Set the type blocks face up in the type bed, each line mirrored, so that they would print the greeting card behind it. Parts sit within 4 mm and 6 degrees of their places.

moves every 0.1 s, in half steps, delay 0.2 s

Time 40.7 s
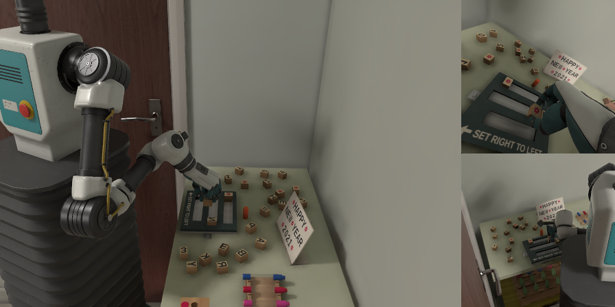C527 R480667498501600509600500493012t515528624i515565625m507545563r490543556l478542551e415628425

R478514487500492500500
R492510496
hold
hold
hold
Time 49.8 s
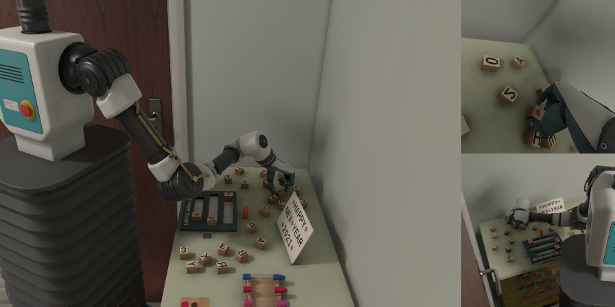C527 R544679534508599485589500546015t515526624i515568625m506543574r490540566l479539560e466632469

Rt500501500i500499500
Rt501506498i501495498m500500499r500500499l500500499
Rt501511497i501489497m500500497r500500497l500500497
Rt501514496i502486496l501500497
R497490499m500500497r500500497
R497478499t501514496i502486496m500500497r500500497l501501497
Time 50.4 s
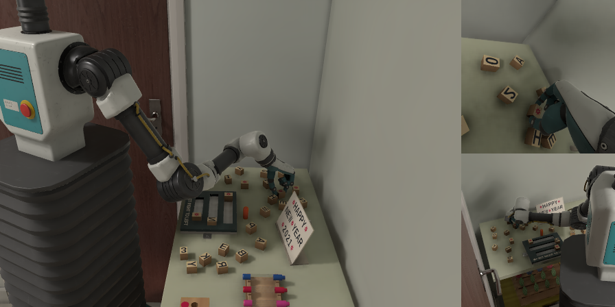C527 R544679534508599485589500546012t515528624i515566625m506544572r490540564l479539558e466632468

R492460495m500500497
R484448487500504500500m500500497r500500497
R465444470500510500500m500500497r500500497l500500498
R445450450500518500500
R427466435500522500500m500500497r500501497l500500498
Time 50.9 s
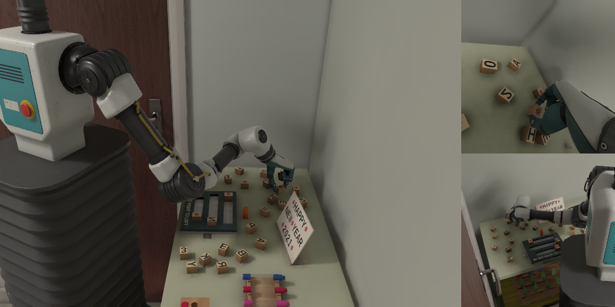C527 R543672532508599485589500545011t515529624i516566625m506544568r490540560l479540554e468630463

R417480426498524501500
R414492423498526501500m500500497l500501499
R413496421498528501500
R414498423501528502500m500501498r499501499l500501499
R414498423501526502500
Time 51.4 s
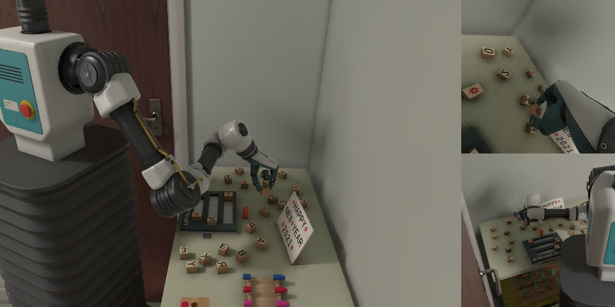C527 R525666516505598483596500527011t515529624i515566625m506544564r491541557l479540552e464626442

R417498426498526501500
R421500431498524501500r500502499l500501500
R432504442498522501500
R446508454498516501500
R466514472498510501500
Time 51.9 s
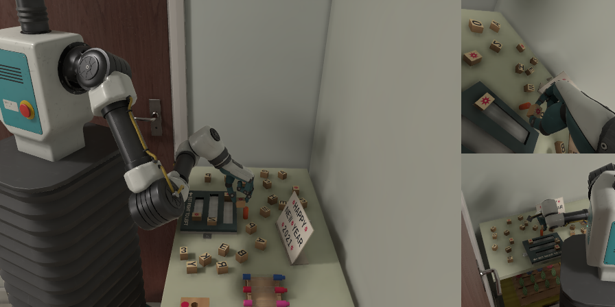C527 R505666498502599483600500507012t515529624i515566625m506545562r490542556l478542551e455621426

R482516487
R493510498
R496504501498502501500
hold
hold
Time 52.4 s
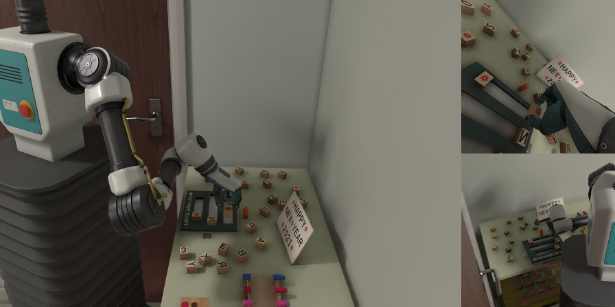C527 R499669492500598483600500501012t515529624i515566625m506545562r490543556l478542551e448622424

hold
hold
R500498504
R500498506
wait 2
R500498504
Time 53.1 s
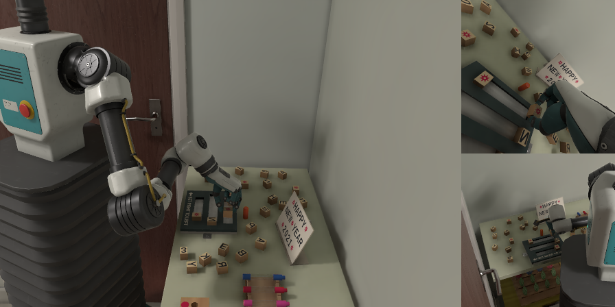C527 R499670492500598482600500500012t515529624i515566625m506545562r490543556l478542551e448623425

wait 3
R498500505499498498500
R498502507
R498506507
R500508504
R499512503
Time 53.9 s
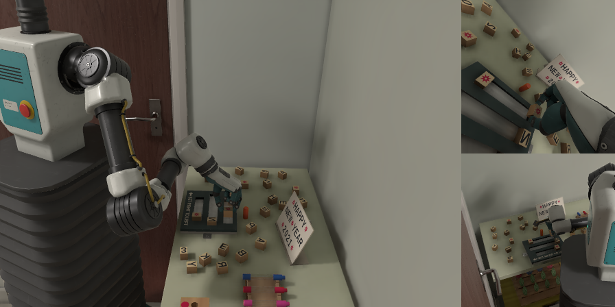C527 R499670493501598482600499501012t515529624i515566625m506545562r490543556l478542551e446625426

R499512503
R499512503
R499510503
R499508503
R499506503
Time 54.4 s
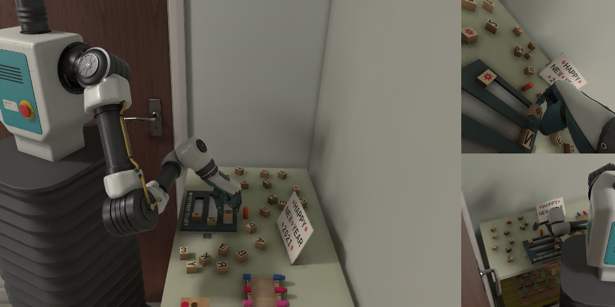C527 R499673493501598482600499501012t515529624i515566625m506545562r490543556l478542551e443626427

R499506503
R499506503
R499506503
R499508503
R498510501
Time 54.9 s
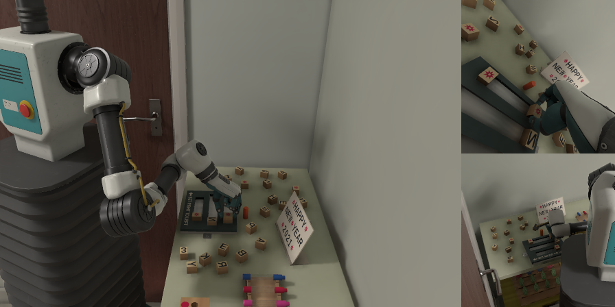C527 R499675493501598482600499501012t515529624i515566625m506545562r490543556l478542551e442627427

R498508501
R498504501
hold
hold
Rt501507498i501492498
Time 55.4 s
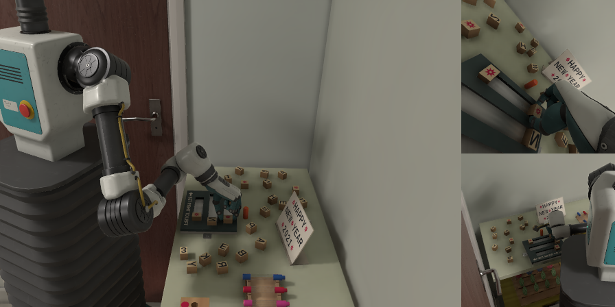C527 R499677493501598482600499501012t515528624i515566625m506545562r490543556l478542551e441627427

Rt500501500i500499500
Rt500498500i500502500
Rt500496500i500504500
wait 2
Ri500502500
Rt500498500i500503500
R499496503
R499490503t501497501
R501476504
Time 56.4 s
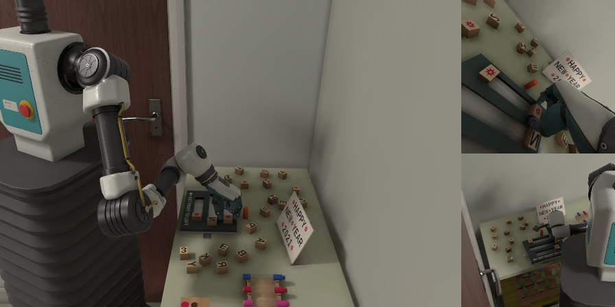C527 R499677493501598482600499501017t515525624i515570625m506545562r490543556l478542551e441627427

R505458509500496500500m500499505r500498504l501498503
R520454520502490499500m500499506r500499504l500499503
R544462539503478501500m500501507r500498507l500499504
R567478558504470500500m500500506r500500504l500499502
R582490570505462502500m500500502r500500504l501498504
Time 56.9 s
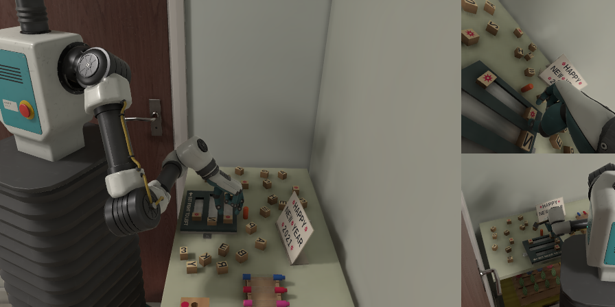C527 R502671495502598483600499505020t515522625i515571625m506544567r490542559l478541554e452622425

R582496572507460502500m500500502r500500502l501499504
R585496573507460502500m500500502r500500502
R583496574507460502500m500500503r500500502l500500502
R580496571505462502500r500499501
R572498563504464500500r500499501
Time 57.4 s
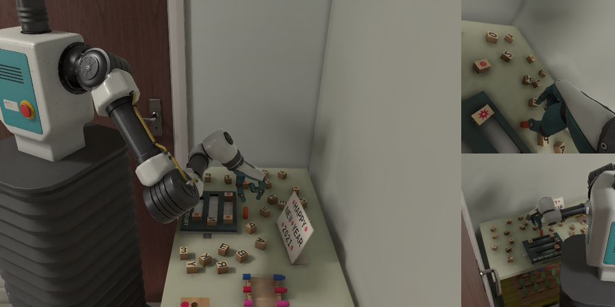C527 R521669511504599488594500535020t515522625i515572625m506544572r490541564l479539559e470616432

R560500552504470500500m500500501r500499501
R542506538504478500500
R524508525
R511508513502494499500
R502504506
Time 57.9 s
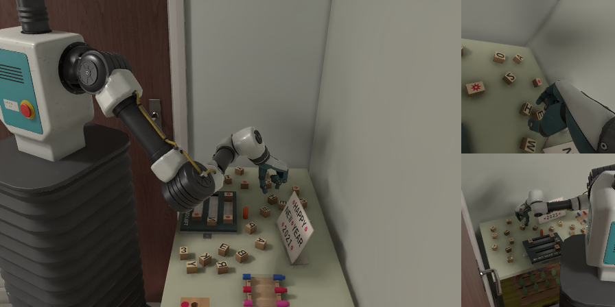C527 R536670523505600492582501557020t515522625i515572625m506544574r490540566l478539559e475618443

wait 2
R498498501
hold
R498498501
R499496498
hold
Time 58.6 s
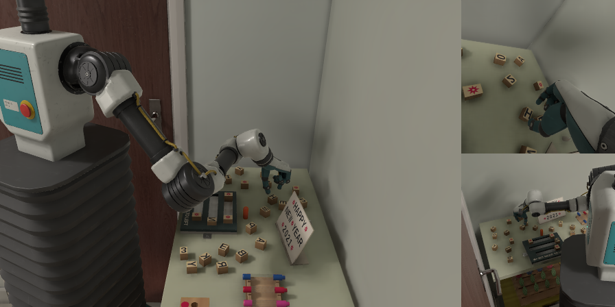C527 R537671524505600493581500559020t515522625i515572625m506544574r490540566l478539559e474619443

hold
hold
R497504503t500499500
R497512503
R497520503
R497524503
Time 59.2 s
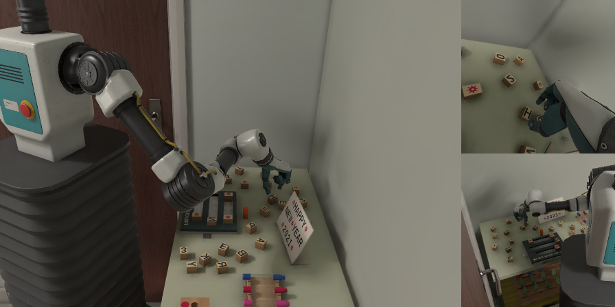C527 R537671524505600493581500559020t515522625i515572625m506544574r490540566l479539559e474620444

R497526503
R499526503
R498520501
R498514501
hold
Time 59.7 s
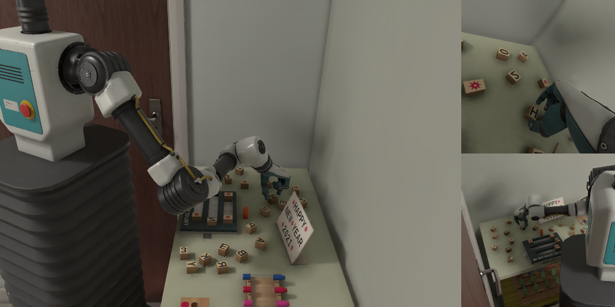C527 R537678525505600493581500559021t515522625i515572625m506544574r490540566l479539559e470624447

hold
R498498501
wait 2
Rt500506500i500497501
hold
Ri500496500
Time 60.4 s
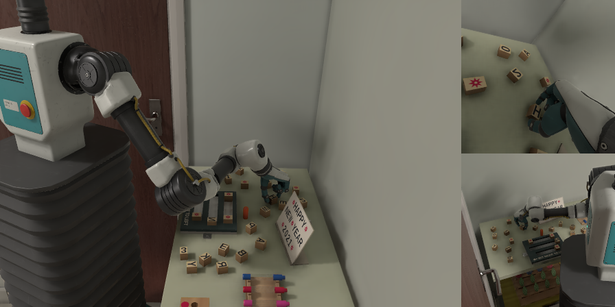C527 R537680525505600493581500559020t515522625i515571625m506544574r490540566l479539559e469625447

Rt500505500i500493500
Rt500505500
Rt500501500i500498500
Rt500506498i501494498m500500499r500500499l500500499
Rt501511496i502489496m500500497r500500497l501500497
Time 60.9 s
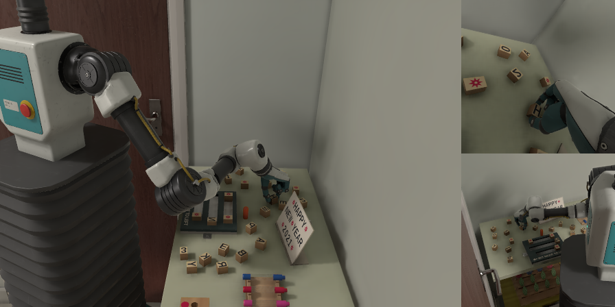C527 R537680525505600493581500559013t515528625i515567626m506544574r490540566l478539559e469625447

Rt501515495i502486495
Rm500500497r500500497
R499492503t501515496i501486496m500500497r500500497l501500497
R499486503m500500497
R496472500m500500497r500500497
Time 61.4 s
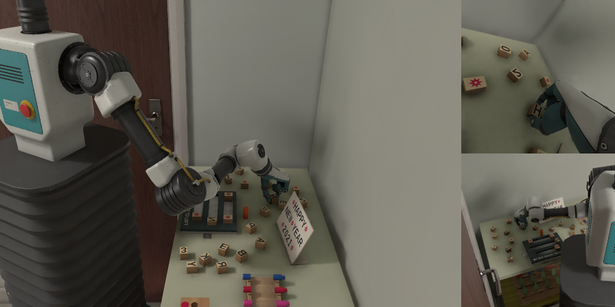C527 R537679525505600493581500559011t515529624i516566625m506544570r490540562l479539556e469625447

R492456495500502500500t501514496m500500497r500500497l500500498
R477444485500510500500
R457444471500520500500m500500497r500501497l500501498
R435458456500530500500
R420472445500536500500
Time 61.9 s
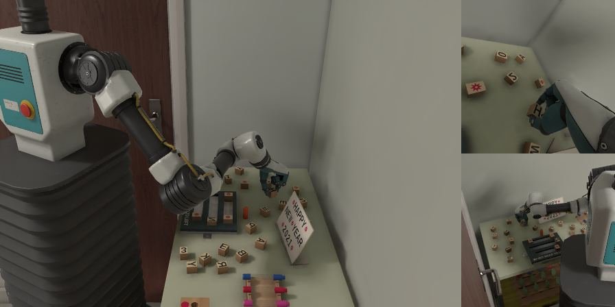C527 R533670522505600493584500554011t515529624i515566625m506544566r491540558l479539553e473618440

R411486439498542501500m500501498r499501499l500501499
R409494438498544501500
R410498437499544503500
R414498440499540503500r500502499l500501499
R423502448498536501500
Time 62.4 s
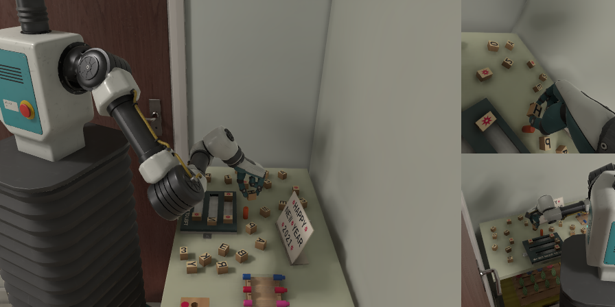C527 R513667507502600492597500523011t515529624i515566625m506545563r490541557l479541551e466614427

R435508458498530501500
R453512471498522501500
R473514484498512501500
R488514496
hold
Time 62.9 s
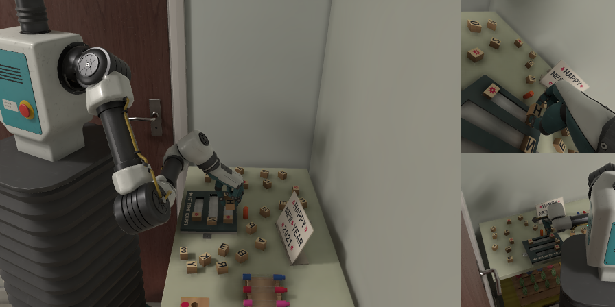C527 R499668497500600491600500501011t515529624i515566625m506545563r490543556l478542551e449622424

hold
R499498503
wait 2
R498498505
R498500507
R498504507
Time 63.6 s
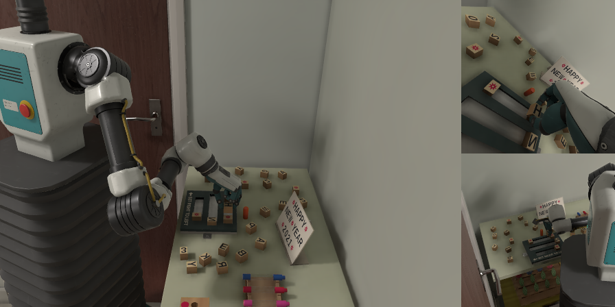C527 R499670497500600491600500500011t515529624i515566625m506545563r490543556l478542551e447623425

R498508505
R497510503
R499512503
R499512503
R499510503
